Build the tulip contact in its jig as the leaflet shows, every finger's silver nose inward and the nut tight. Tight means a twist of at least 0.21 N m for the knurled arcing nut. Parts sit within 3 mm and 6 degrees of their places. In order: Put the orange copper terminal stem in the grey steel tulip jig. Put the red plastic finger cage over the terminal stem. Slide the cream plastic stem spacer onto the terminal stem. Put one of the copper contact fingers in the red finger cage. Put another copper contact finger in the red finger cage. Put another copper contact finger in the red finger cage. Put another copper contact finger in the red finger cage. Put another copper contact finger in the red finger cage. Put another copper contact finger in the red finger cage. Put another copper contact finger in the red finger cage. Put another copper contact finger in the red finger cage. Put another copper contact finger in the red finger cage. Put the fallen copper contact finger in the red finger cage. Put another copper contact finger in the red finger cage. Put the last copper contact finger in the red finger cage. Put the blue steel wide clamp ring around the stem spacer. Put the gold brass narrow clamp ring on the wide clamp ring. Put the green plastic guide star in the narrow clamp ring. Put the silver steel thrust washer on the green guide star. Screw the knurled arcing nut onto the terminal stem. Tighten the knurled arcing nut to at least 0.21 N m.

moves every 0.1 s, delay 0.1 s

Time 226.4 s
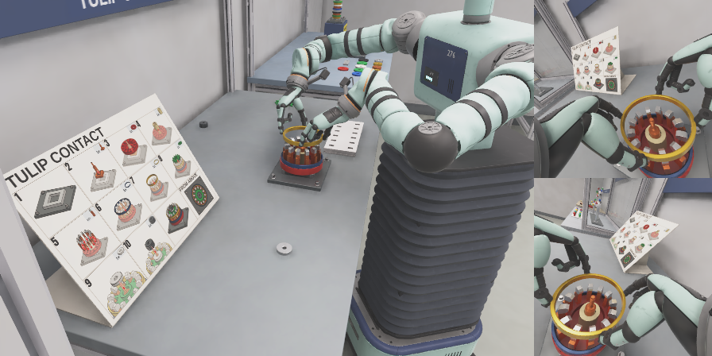C531 R519611503522591464415500448044t513501604i513579605m505537562e552578602 L531612483478591535585500553044t513500604i513422605m505464563e574579407

R503502498t506510500 L501502501t506492500
Li501508501
Rt505510500 Lt505492500
Ri501491501
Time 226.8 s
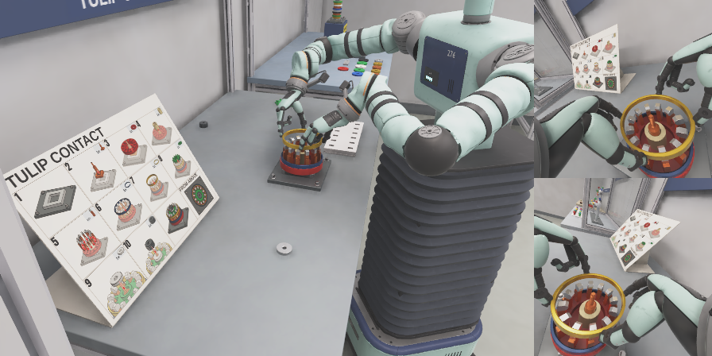C531 R519612503522591464415500448043t513502604i513579605m505537562e552578602 L531613483478591535585500553043t514499604i512421605m505464563e575579407

L500498501i502509500
R503499497 Lt504492500
R504499497499500500500i501491501 L501498501499500500500
R504499498498500500500 L502498501t504491500i502509501
R504499498 L502499501
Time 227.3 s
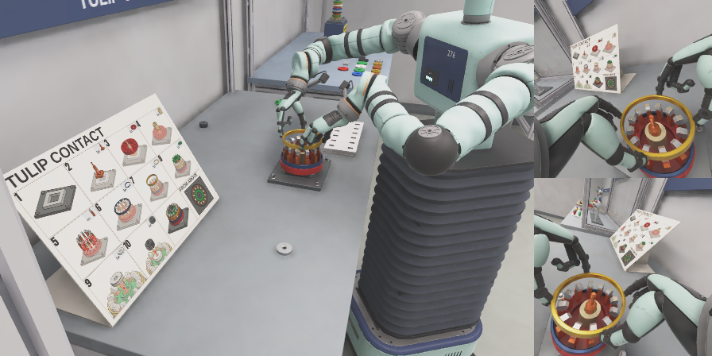C531 R519613503522590463415499448043t513502604i513578605m505537562e552579602 L531613483478591534585501553043t513499604i512422605m505464563e575579407

R503500498t505509501i501490501
Lt505491501
Li503510501
hold
